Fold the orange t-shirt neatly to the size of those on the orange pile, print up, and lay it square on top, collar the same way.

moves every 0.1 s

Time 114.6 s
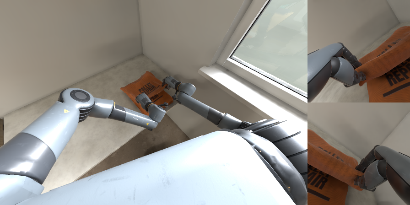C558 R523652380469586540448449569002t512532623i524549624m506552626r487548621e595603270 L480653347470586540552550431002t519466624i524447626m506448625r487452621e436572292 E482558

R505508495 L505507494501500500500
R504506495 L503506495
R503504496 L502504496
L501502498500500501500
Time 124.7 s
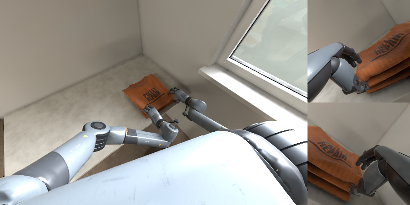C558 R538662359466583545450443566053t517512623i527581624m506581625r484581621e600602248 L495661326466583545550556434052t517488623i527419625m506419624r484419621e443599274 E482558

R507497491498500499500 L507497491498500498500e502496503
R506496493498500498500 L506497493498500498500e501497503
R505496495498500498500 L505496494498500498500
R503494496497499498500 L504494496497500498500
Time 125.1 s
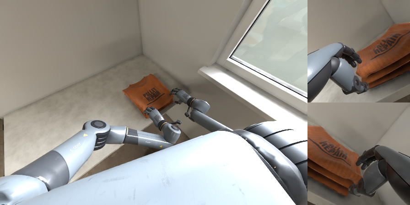C558 R540660356468585542449447568053t517512623i527581624m506581625r484581621e603599246 L498660323469585542552553433052t517488623i527419625m506419624r484419621e444598275 E482558

R502493496497499498500 L502492497496500498500
R501490498496500497500 L501490498496500497500
R501488498495500496500 L501488498496500496500
R500485498495500496500 L501486498495500496500
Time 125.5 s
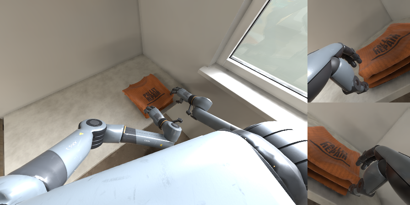C558 R541656354472589536446454571053t517512623i527581624m506581625r484581621e607594247 L499656321473589536554546429052t517488623i527419625m506419624r484419621e441597276 E482558

R500485499495500495500 L501484499495500496500
R500485500494500495500 L500484500495500496500
R500484500494500496500 L499485501494500496500
R498484501495500496500 L498485502494500496500
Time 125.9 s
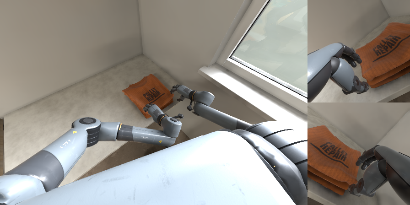C558 R541650354477593530444462574053t517512623i527581624m506581625r484581621e612587251 L499650321477593530556537426052t517488623i527419625m506419624r484419621e437596277 E482558

R497484503495500496500 L498484503495500495500e489493505
R496484504494499495500 L496484504495500495500
R495484505494499495500 L495484505494500495500
R494483507494500495500 L495483506494500496500
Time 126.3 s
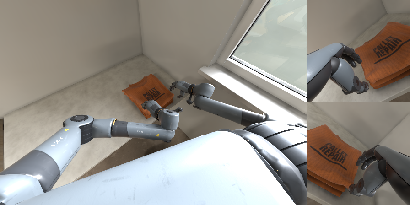C558 R540642356484596521442474577053t517512623i527581624m506581625r484581621e616579259 L497642323485597520559525423052t517488623i527419625m506419624r484419621e432593279 E482558

R493483507494500495500 L494483507494500496500
R492482508493500495500 L493482508494500495500
R492482508494500496500 L492483509494500495500
R495489505496500497500 L495489506496501497500
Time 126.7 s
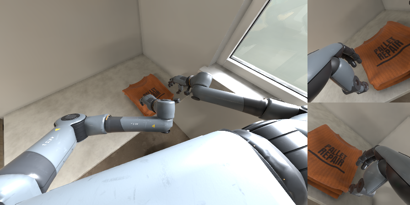C558 R538636359490599513441484579053t517512623i527581624m506581625r484581621e617571270 L495636326491599512560515421052t517488623i527419625m506419624r484419621e427591279 E482558

hold
L501499499500500500500
hold
hold
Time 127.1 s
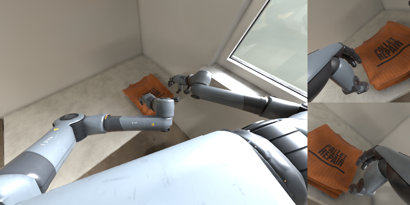C558 R537635359491599511440486579053t517512623i527581624m506581625r484581621e617570272 L495634326492599511560514421052t517488623i527419625m506419624r484419621e426591279 E482558

hold
R497499505t500495500i501505500m500505500r499506500 L495500503t500505500i501495500m500494500r500495500e496496501
R495499511t500489500i501511500m500511500r499511500 L490500506500499499500t500511500i501489500m500489500r499489500e492495501
R494498516499500499500t500484500i501516500m500516500r499516500 L486499509499499499500t500516500i501484500m500484500r499484500
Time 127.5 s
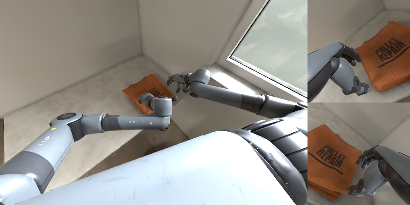C558 R536635362491599511440486579067t517505623i527589625m506589625r484589621e616570274 L492635328492599511560513421067t517495624i527411625m506411625r484411621e424589280 E482558

R493499519498501499500t500482500i501514501m500518500r499514500 L483499511499499499500t500518500i501486501m500483500r499486500
R492498522499501499500t500484499i501511500m500516500r499512500 L480498513499499499500t500516498i501489500m500484500r499488500
R491498524499501499500i501508499 L478499514499499499500i501492499
R489498526499501499500i501505499r499506500 L476498516499498499500i501495498r499494500
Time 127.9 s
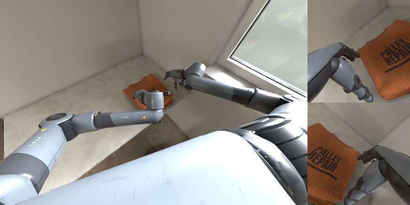C558 R533634372493599509441489580096t517488622i529603624m506607625r482603621e611573282 L484634334493599509562511422096t516512622i529397624m506393625r482397621e418588278 E482558

R488498529499501499500i500503499r500504500 L474498517498498499500r500496500
R488497531498502499500 L472498518498498498500e483491497
R487497533498502499500 L471498519e482490496
R487497534499501498500 L470497520499499499500e484490496
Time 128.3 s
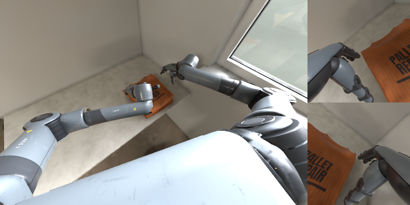C558 R528633386495600506443492582096t517487622i529606624m506607625r482607621e603577292 L472633342495600506564508423096t516513622i529398625m506393625r482393621e411585277 E482558

R487497533499501498500 L470498519498498498500e486492496
R487497533499502499500 L471497519498498498500e487492497
R488498532499502499500 L471497519499498499500e488492497
R488498532499502499500 L472497519499498499500
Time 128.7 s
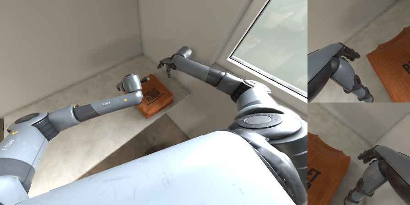C558 R523632400497600504445495583096t517487622i529606624m506607625r482607621e592579304 L460632351497600503566504425096t516513622i529398625m506393625r482393621e405581276 E482558

R488498530498501499500 L473498518499499499500
R489498528499501499500 L475498516499499498500
R490498526499501499500 L477498514499498499500
R491498523499501499500 L480498512499498499500
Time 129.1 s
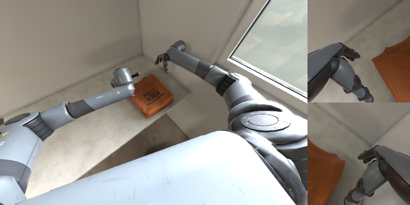C558 R519632412498600501446498584096t517487622i529606624m506607625r482607621e579578313 L450632358499600501568501427096t516513622i529398625m506393625r482393621e402579275 E482558

R493498519500501499500 L483498511
R494499515500501499500 L486499509
R495499513 L490499507499500499500
L494499504
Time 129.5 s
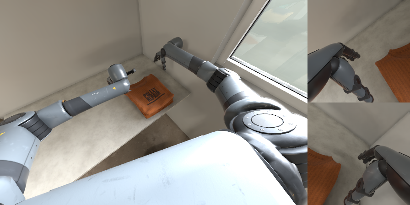C558 R517631419499600500447500585096t517487622i529606624m506607625r482607621e570576317 L444631362501600500568499427096t516513622i529398625m506393625r482393621e401578274 E482558

R499499502
hold
hold
hold
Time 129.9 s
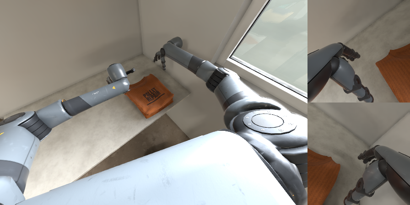C558 R517631419499600500447499585096t517487622i529606624m506607625r482607621e569576318 L444631362501600500568499427096t516513622i529398625m506393625r482393621e401577275 E482558

hold
R500500500
hold
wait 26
R500503500e501501501 L500503500e499500501
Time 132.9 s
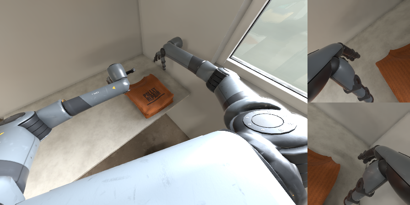C558 R517631419499600500447499585096t517487622i529606624m506607625r482607621e569576318 L444631362501600500568499427096t516513622i529398625m506393625r482393621e401577275 E482558

R500509500e501508501 L500509500e499506501
R500516500e500516500 L499516500e499515500
R500522500e499521500 L500523500e500521500
R500527500e498523500 L500527500e501524500
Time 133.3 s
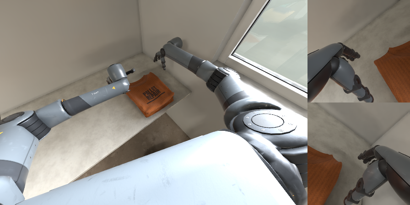C558 R517632419499600500447499585096t517487622i529606624m506607625r482607621e569576318 L444632362501600500568499427096t516513622i529398625m506393625r482393621e401577275 E482558

R500525500e499522500 L500524500e501523500
R500521500e500521500 L500521499e500521500
R501520500e500521500 L500521499e500521500
R500521499e500521500 L500521500e500521500
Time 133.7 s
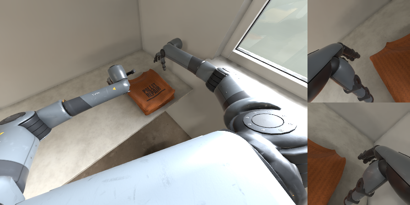C558 R517633419499600500447499585096t517487622i529606624m506607625r482607621e569576318 L444633362500600500568499427096t516513622i529398625m506393625r482393621e401577275 E482558

R500521499e500521500 L500520500e500521500
R500519500e500520500 L500518500e500520500
R500519500e500519500 L499519500e500520500
R500519500e500519500 L500519500e500519500
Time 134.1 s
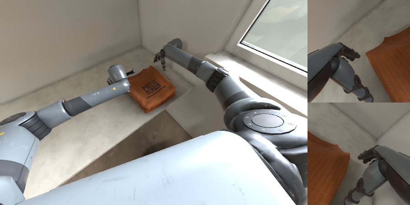C558 R517633419499600500447499585096t517487622i529606624m506607625r482607621e569576318 L444633362501600500568499427096t516513622i529398625m506393625r482393621e401577275 E482558

R500518500e500519500 L500519500e500519501
R500516500e501519500 L500517500e500519501
R500512500e502517501 L500512499e499517501
R500505500 L500505499
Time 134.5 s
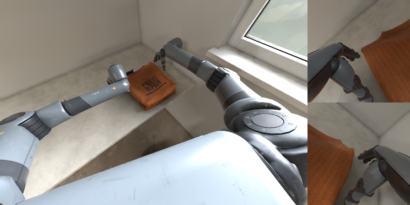C558 R517632419499600500447499585096t517487622i529606624m506607625r482607621e569576318 L444632362500600500568499427096t516513622i529398625m506393625r482393621e401578275 E482558

hold
R500499499
hold
hold
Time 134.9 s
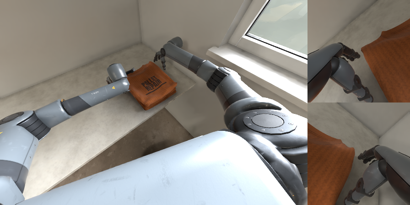C558 R517631419499600500447499585096t517487622i529606624m506607625r482607621e569575318 L444631362500600500568499427096t516513622i529398625m506393625r482393621e401577275 E482558

R499502500 L501502501
R499502499 L502502501
R498502498 L503502502
R497502497 L503502502
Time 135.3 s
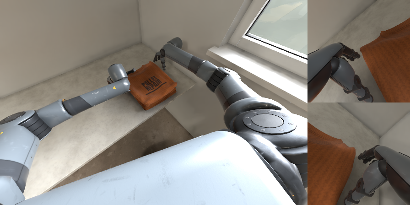C558 R516631418499600500447499585096t517487622i529606624m506607625r482607621e569576318 L445632362501600500568499427096t516513622i529398625m506393625r482393621e402577275 E482558

R497504496 L503503502
R497504496 L504504503
R496504496 L505504504
R495503496 L505503504
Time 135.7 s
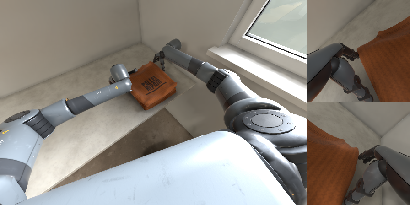C558 R515633417499600501447499585096t517487622i529606624m506607625r482607621e570577317 L446633363500600500568499427096t516513622i529398625m506393625r482393621e404578276 E482558

R495503495 L505503503
R495503495 L506503503
R495503495 L505503504
R494502495 L505503504
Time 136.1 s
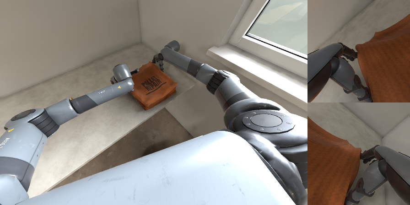C558 R513634415499600501447499585096t517487622i529606624m506607625r482607621e570578317 L449635365500600500568499427096t516513622i529398625m506393625r482393621e406578278 E482558

R495502496 L506502504
R496502496 L505502504
R496502496 L505501503
R496501496 L504501502i501495498
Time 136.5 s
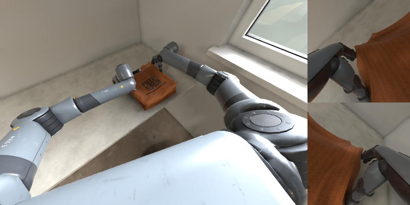C558 R511635413499600501447499585096t517487622i529606624m506607625r482607621e570579316 L451636367500600500568499427096t516513622i529398625m506393625r482393621e409579279 E482558

R496501497 L503501502i501494498
R497501497 L502501502i501493498
hold
L501500500i500496499
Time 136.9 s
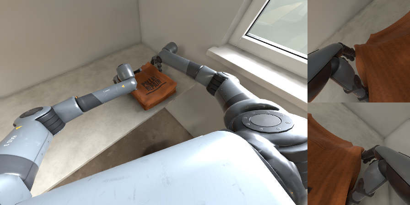C558 R509635412499600500446499584096t516487622i529606624m506607625r482607621e570579316 L452636367500600500568500427096t516513622i529394623m506393625r482393621e410579280 E482558

hold
Rt502501500
Li500501501
Li500502501
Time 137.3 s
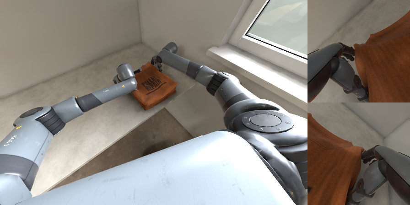C558 R510635412499600500446499584096t516487621i529606624m506607625r482607621e570579316 L452636367500600500568500427096t516513622i529391622m506393625r482393621e410579280 E482558

Li500503501
hold
hold
Rt502501500
hold
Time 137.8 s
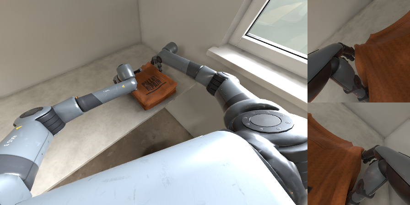C558 R509635412499600500446499584096t517488621i529606624m506607625r482607621e570579316 L452636367500600500568500427096t516513622i529394623m506393625r482393621e410579280 E482558

Rt502502501
Rt501503501
Rt501504501
Rt501504501
hold
Rt500502500
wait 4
Rt500501501
hold
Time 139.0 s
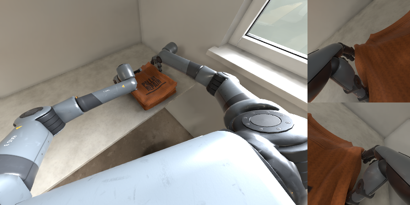C558 R509635412499600500447499585096t518491622i529606624m506607625r482607621e570579316 L452636367500600500568500427096t516513622i529394623m506393625r482393621e410579280 E482558

hold
Rt500501500
hold
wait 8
L501500501
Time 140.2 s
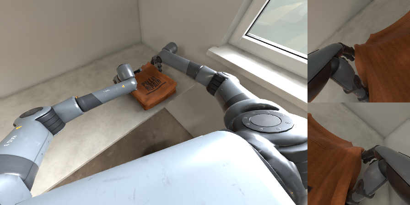C558 R509635412499600500447499585096t518491622i529606624m506607625r482607621e570579316 L452636367500600500568500427096t516513622i529394623m506393625r482393621e410579280 E482558

R499500499
R498499498 L502499502
R497499498t500501500 L502499502
R497498498 L503499502
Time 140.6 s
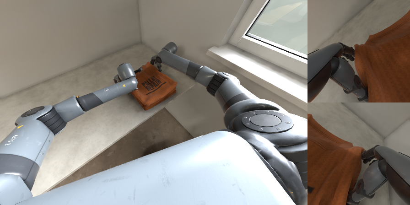C558 R509635412499600500447499585096t517491622i529606624m506607625r482607621e570579316 L453636368500600500568500427096t516513622i529394623m506393625r482393621e410579280 E482558

R497498497 L503499502
R497498498 L502499502
R498499498t500498500 L502499502
R498499498t500496500 L502499502
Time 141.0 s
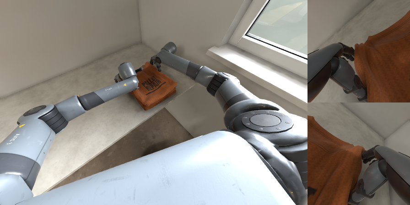C558 R508634411499600500447499585096t517491622i529606624m506607625r482607621e571579315 L454635369500600500568500427096t516513622i529394623m506393625r482393621e412578281 E482558

R498499498 L502499501
Rt500497500
hold
hold
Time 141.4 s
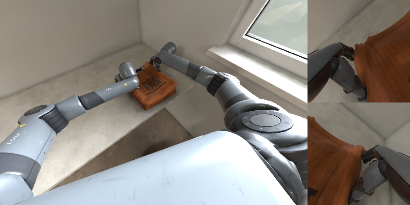C558 R507634410499600500447499585096t517487622i529606624m506607625r482607621e571580315 L454635369500600500568500427096t516513622i529394623m506393625r482393621e412578281 E482558

R500500500
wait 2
R502500501 L498500498
R504500503 L496500497
R505499504 L495500496
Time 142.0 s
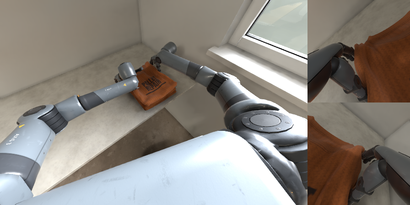C558 R508634411499600500447499584096t517487622i529606624m506607625r482607621e571579315 L454635369500600500568500427096t516513622i529394623m506393625r482393621e411578281 E482558

R505499505 L494500495
R507499506 L493500494
R507499506 L493499494e491497496
R507499506 L492498494
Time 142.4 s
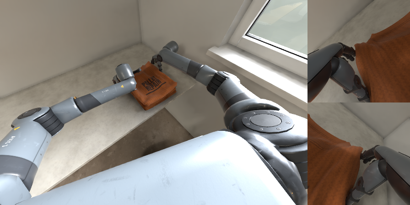C558 R511634413499600500447499585096t517487622i529606624m506607625r482607621e570579316 L451635366501600500568499427096t516513622i529394623m506393625r482393621e408578279 E482558

R507499506 L492498494
R507498505 L493499494
R507498505 L493498494
R507498505 L493497494
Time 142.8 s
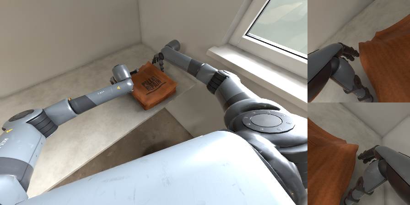C558 R514633416499600500447499585096t517487622i529606624m506607625r482607621e570578317 L448634364501600500568500427096t516513622i529394623m506393625r482393621e404578277 E482558

R506496504 L493496494
R506494503 L495494494
R505493503 L495492494
R505492502 L496491495
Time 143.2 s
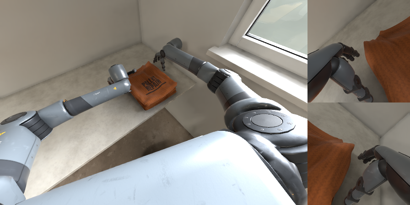C558 R516631417499600500447499585096t517487622i529606624m506607625r482607621e570576317 L445632361500600500568500427096t516513622i529394623m506393625r482393621e401577275 E482558

R505492501 L497492496
R504492501 L498492496
R503492501 L499492496
R502493500 L499494497
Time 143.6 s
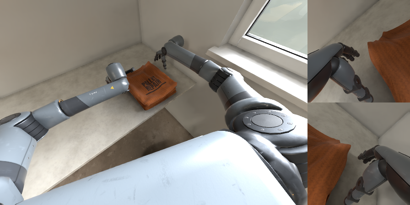C558 R518628418499600500447499585096t517487622i529606624m506607625r482607621e572575317 L444628360500600500568500427096t516513622i529394623m506393625r482393621e399576274 E482558

R501495500 L499496498
hold
R500499500 L500499500
hold
hold
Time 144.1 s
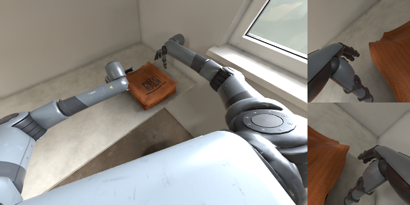C558 R518627418499600500447499585096t517487622i529606624m506607625r482607621e572575317 L444627359501600500568499427096t516513622i529394623m506393625r482393621e399576273 E482558

R500496499 L498495498
R500492499 L496489496500501500500
R501488500 L494485494500502500500e490491496
R500486499 L494483493500503500500
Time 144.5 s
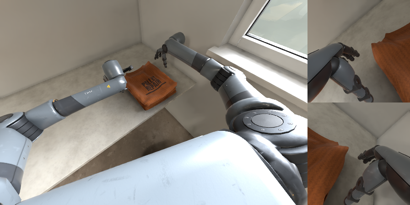C558 R519624417499600500447499585096t517487622i529606624m506607625r482607621e573574317 L442623358501600500567499426096t516513622i529394623m506393625r482393621e396574272 E482558

R500484499 L493481492500503500500
R501483499 L491479490500503500500
R501481499 L490478488500503500500
R500478498 L488477487500503500500
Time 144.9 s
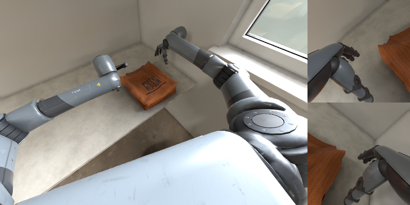C558 R519616417499600500447499585096t517487622i529606624m506607625r482607621e575571318 L439614354501600500564500423096t516513622i529394623m506393625r482393621e391570268 E482558

R500477498e505489502 L487477486500504501500
R501477498500501500500 L485477484500505501500
R501477497 L484478483500506500500
R501476497 L483479482500506500500e482484477
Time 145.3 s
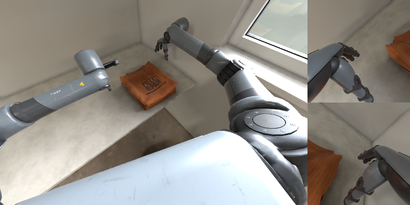C558 R519608416499600500448499585096t517487622i529606624m506607625r482607621e577567318 L433606348500600500559500419096t516513622i529394623m506393625r482393621e383566261 E482558

R500475496500501500500 L482479481499506500500e482482475
R499475495500502500500 L481479480499506500500e483481473
R499476494 L481481479500505500500
R499477493500502500500 L481482479500505500500
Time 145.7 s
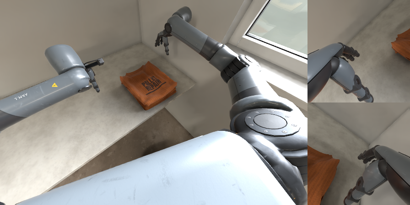C558 R519596414499600500449499586096t517487622i529606624m506607625r482607621e579564318 L424596339500600500551500414096t516513622i529394623m506393625r482393621e376558250 E482558

R498478492 L480484480500506500500
R498479492500502499500 L480486480499505500500
R498481492 L482488481499504500500
R498483493499501500500 L483489483500504500500
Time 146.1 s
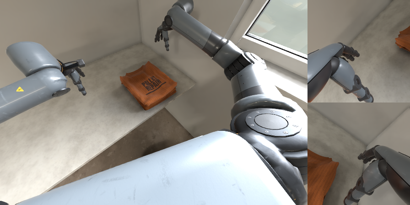C558 R518587411500600501452499588096t517487622i529606624m506607625r482607621e581561318 L415590331500600500544500410096t516513622i529394623m506393625r482393621e371550236 E482558

R498486494499501500500 L485491485500504500500
R498487494500501500500 L487492486500504500500
R499489495500501500500 L489494488500503500500
R499491496 L490496490500502500500
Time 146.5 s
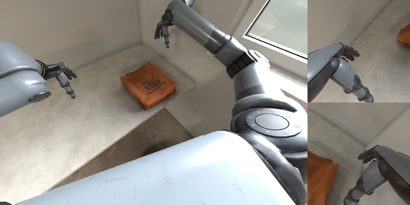C558 R517582409500600500453500588096t517487622i529606624m506607625r482607621e581559318 L409586325500600500539500408096t516513622i529394623m506393625r482393621e370542224 E482558

R499495497 L494498494
hold
hold
hold
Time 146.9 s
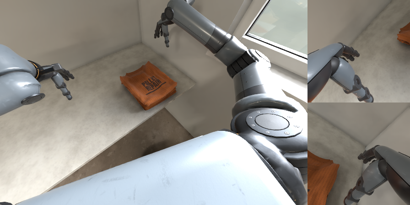C558 R517580408500600500453500588096t517487622i529606624m506607625r482607621e582559318 L408586324500600500539500408096t516513622i529394623m506393625r482393621e370540222 E482558

hold
hold
hold
hold
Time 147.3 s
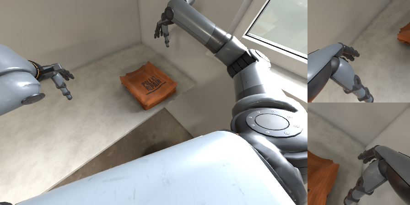C558 R517580408500600500453500588096t517487622i529606624m506607625r482607621e581559318 L408586324500600500539500408096t516513622i529394623m506393625r482393621e370540222 E482558

hold
hold
hold
hold
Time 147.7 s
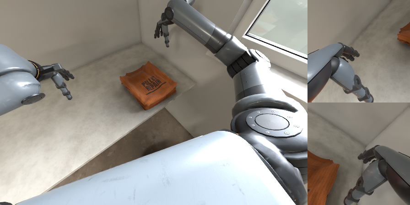C558 R517580408500600500453500588096t517487622i529606624m506607625r482607621e581559318 L408586324500600500539500408096t516513622i529394623m506393625r482393621e370540222 E482558

done
